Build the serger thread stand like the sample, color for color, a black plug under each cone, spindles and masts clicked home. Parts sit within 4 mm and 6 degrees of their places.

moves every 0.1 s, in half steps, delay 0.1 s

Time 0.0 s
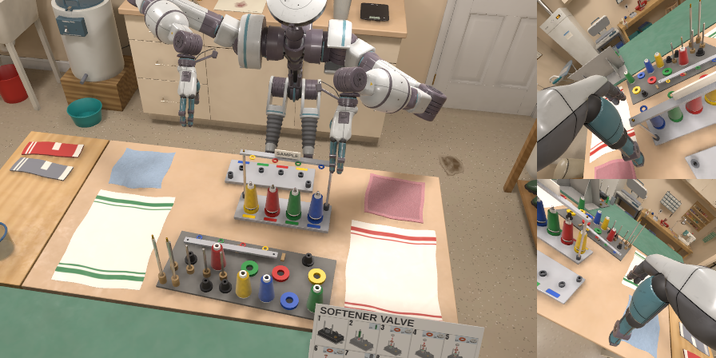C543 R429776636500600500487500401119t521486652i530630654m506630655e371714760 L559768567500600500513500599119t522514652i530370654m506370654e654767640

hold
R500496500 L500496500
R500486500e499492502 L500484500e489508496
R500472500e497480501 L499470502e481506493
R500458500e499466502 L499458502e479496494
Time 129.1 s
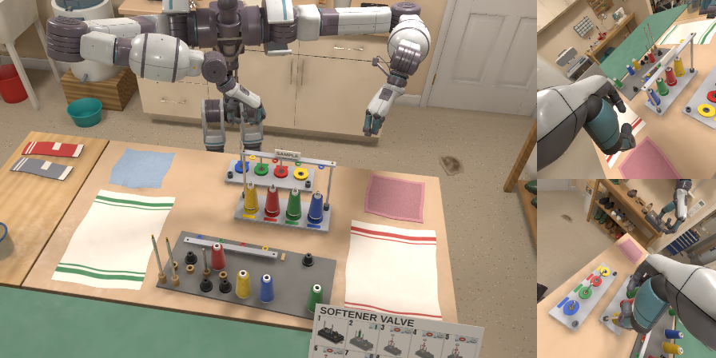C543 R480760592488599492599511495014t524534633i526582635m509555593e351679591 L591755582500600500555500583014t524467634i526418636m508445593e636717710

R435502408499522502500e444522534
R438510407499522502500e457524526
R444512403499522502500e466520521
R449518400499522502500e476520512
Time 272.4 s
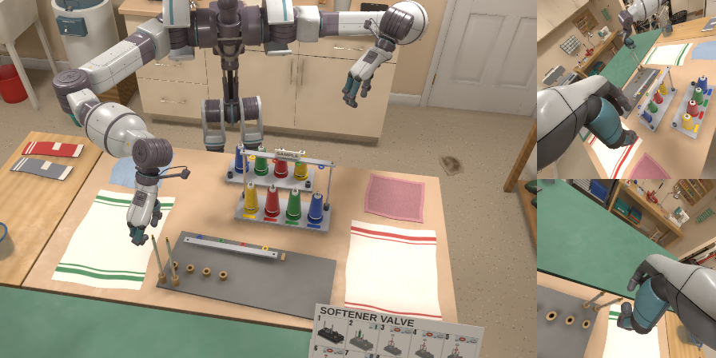C543 R415773485497599514460511409015t524533633i526584635m509554593e347721586 L577723587499600500566500575046t521475653i534409655m509409654e637715699

L566452474500482500500
L547466480
L528482489499498497500
L510492495
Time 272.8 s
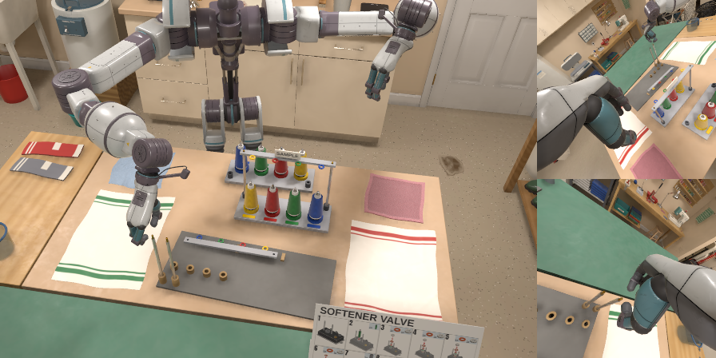C543 R415774485497599514460511409015t524533633i526584635m509554593e347721586 L590713582499600500555500584046t521475653i534409655m509409654e637714696

hold
hold
hold
hold
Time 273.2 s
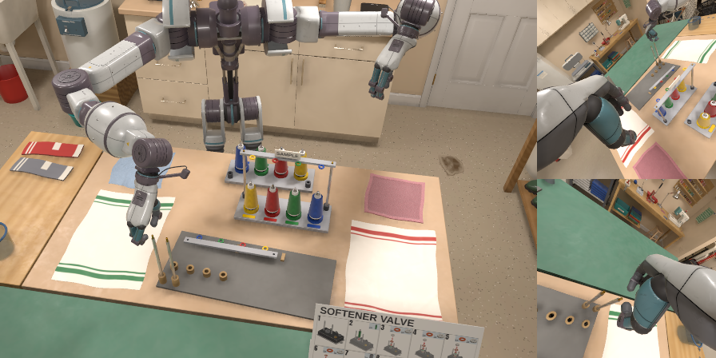C543 R415773485497599514460511409015t524533633i526584635m509554593e347721586 L591712582500600500555500584046t521475653i534409655m509409654e637714695

hold
hold
L500502500
hold
hold
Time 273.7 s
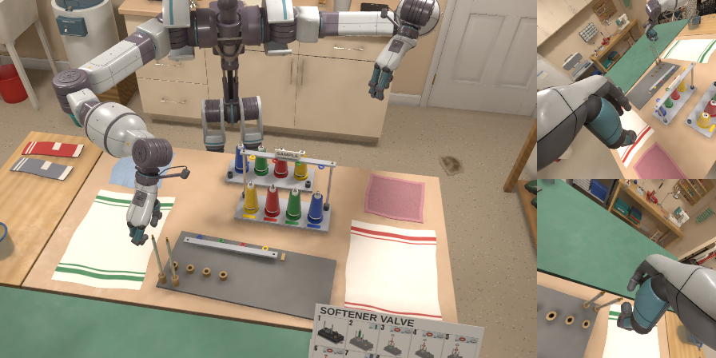C543 R415773485497599514460511409015t524533633i526584635m509554593e347721586 L591712582500600500555500584046t521475653i534409655m509409654e637714695

hold
R498512499
R498528499e501504498
R497554497502500501500 Le500494500
R497572497
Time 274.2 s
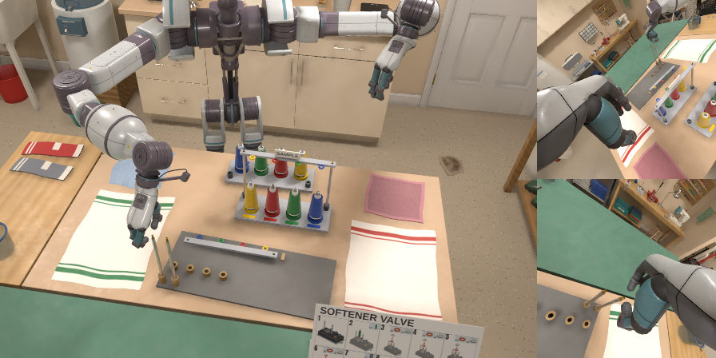C543 R415777485496599514460511409015t524533633i526584635m509554593e347722586 L591713582500600500555500584046t521475653i534409655m509409654e637714695

R499590497
R500596500
R500586500
R500568500e504524500 L500498500
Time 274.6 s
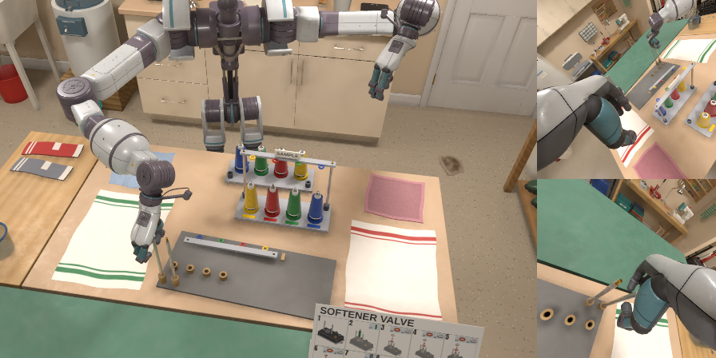C543 R414796484496599515460512409015t524533633i526584635m509554593e348729586 L591713582500600500555500584046t521475653i534409655m509409654e637714695

R500548500
R499530502
R501514503
hold
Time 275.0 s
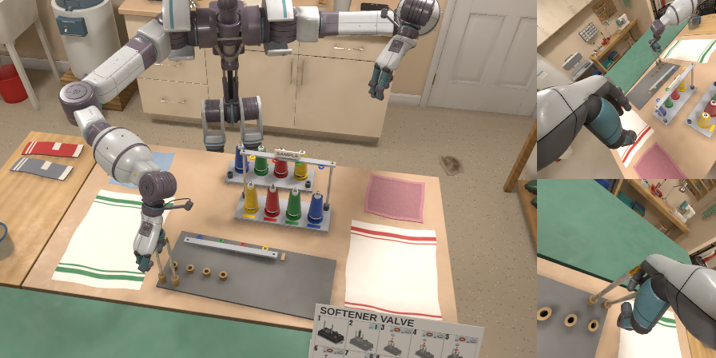C543 R414805484496599514460512409015t524533633i526584635m509554593e349733586 L591712582500600500555500584046t521475653i534409655m509409654e637714695

R500502500
hold
Rt500501500i500498500
Rt500504500i501495500
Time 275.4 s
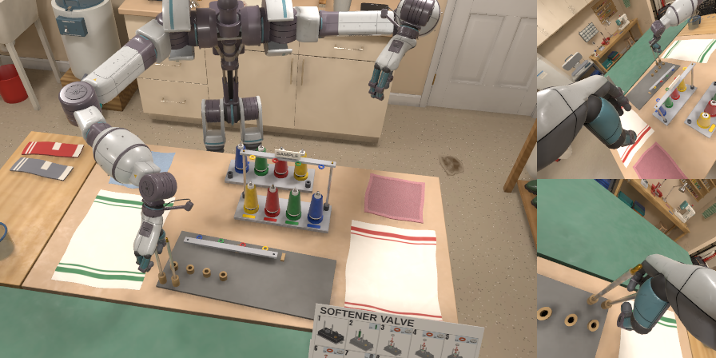C543 R414805484496599514460512409015t524533633i526583635m509554593e349734586 L591712582500600500555500584046t521475653i534409655m509409654e637714695

hold
Rt500504500i501495500
Ri500495500
Ri500495500
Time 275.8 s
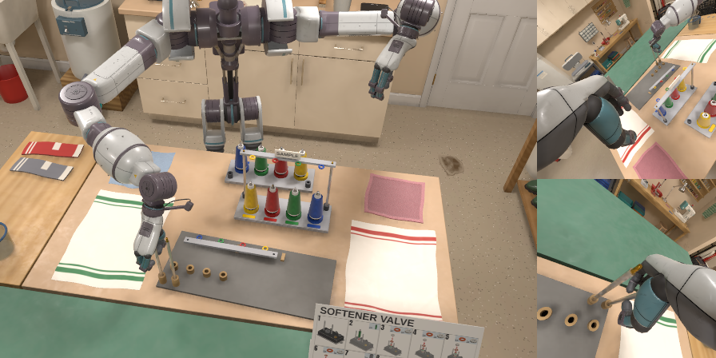C543 R414805484496599514460512409008t524537633i527578635m509554593e349734586 L591712582500600500555500584046t521475653i534409655m509409654e637714695

Rt500497500i500495500
Ri501495500
Ri501495500
Ri501495500
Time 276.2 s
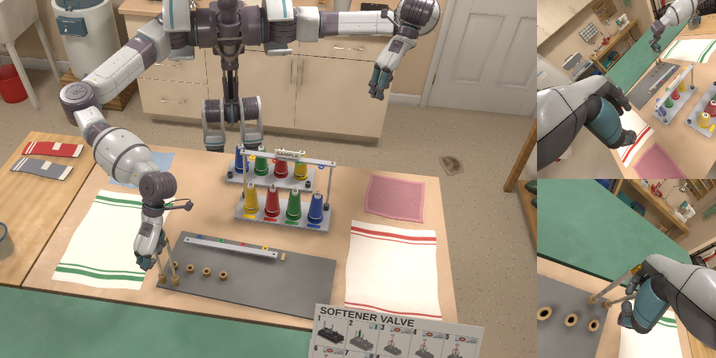C543 R414805484496599514460512409007t524535633i527571635m509554593e349734586 L591712582500600500555500584046t521475653i534409655m509409654e637714695

Ri500495500
Rt500501500i500499500
Rt500504499i500498498m500500498
Rt500503500i500498500m499500500
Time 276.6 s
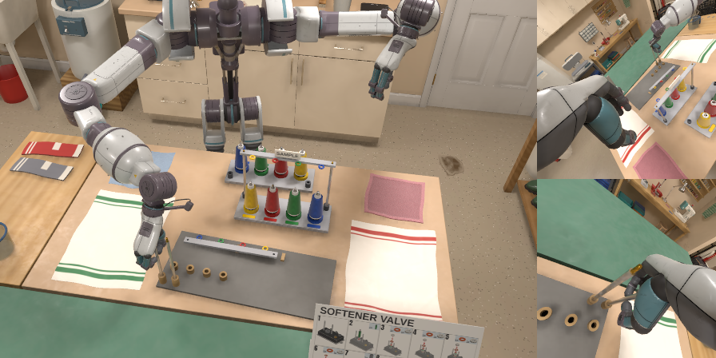C543 R414805484496599514460512409004t524536633i528567635m509554592e349734586 L591712582500600500555500584046t521475653i534409655m509409654e637714695

Rt500505500m500500501
Rt500501500i500501500m500500501
Rt500503499i500499498m500500498
Rt500504498i501496497m500499496
R500498500t500505498
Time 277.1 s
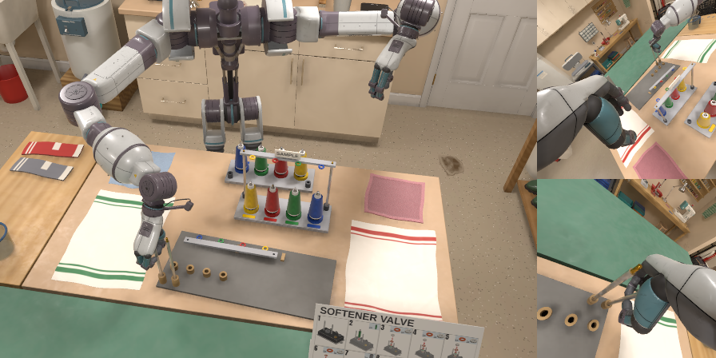C543 R414805484496599514460512409001t524539633i528566634m508554591e349734586 L591712582500600500555500584046t521475653i534409655m509409654e637714695

R500484500t501506498i501494498m500500496
R500468500m500500496
R500452500m500500496
R500440504500498500500t501506499m500500496
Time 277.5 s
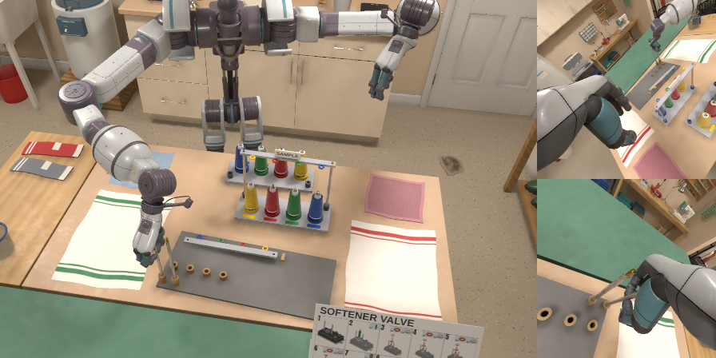C543 R414799484496599514460512409000t524539633i528565635m509554586e348732586 L591712582500600500555500584046t521475653i534409655m509409654e637714695

R504430527500490500500t501506498m500500496e476466512
R507430554500482500500e457464526
R505448569500472500500i501494497m500500496e447474537
R504470572500464500500e445486541
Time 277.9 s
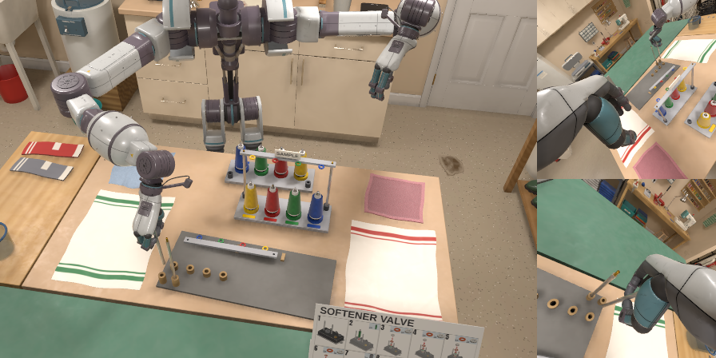C543 R415786493494599513471511405000t524540633i528565635m509554581e340725591 L591712582500600500555500584046t521475653i534409655m509409654e637713695

R504486566502460501500
R505492558503458499500m500502499
R508492550501458498500
R506494552501460498500
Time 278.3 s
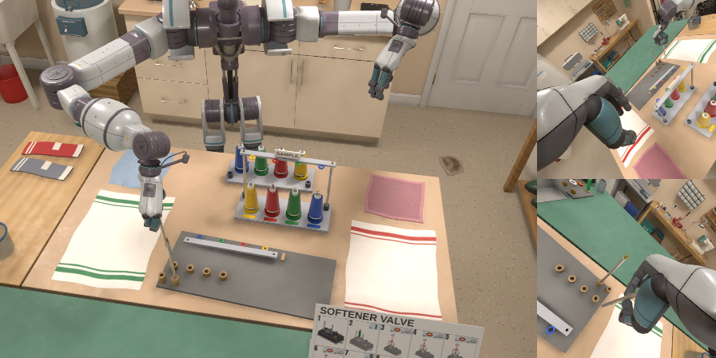C543 R416784505490599511496511401000t524540633i528565635m509555579e333725597 L591712582500600500555500584046t521475653i534409655m509409654e637713695

R505496553500460500500
R503498553503460499500
R506500552503460499500e467494534
R504500551501460498500e467492534
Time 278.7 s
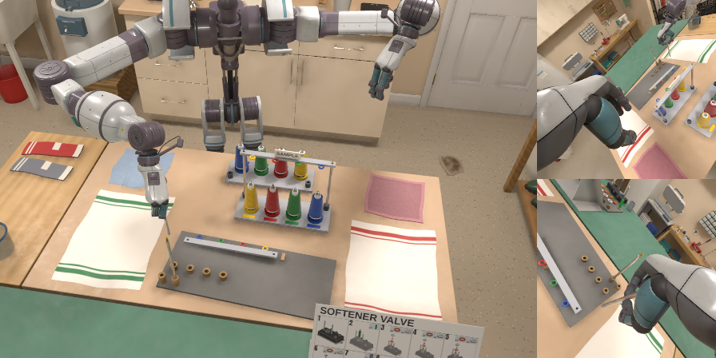C543 R417783515487599508524511404000t524540633i528565635m509556579e325725604 L591712582500600500555500584046t521475653i534409655m509409654e637713695

R506500552501460498500
R507498552501460498500
R508496550500460500500
R508498550500460500500
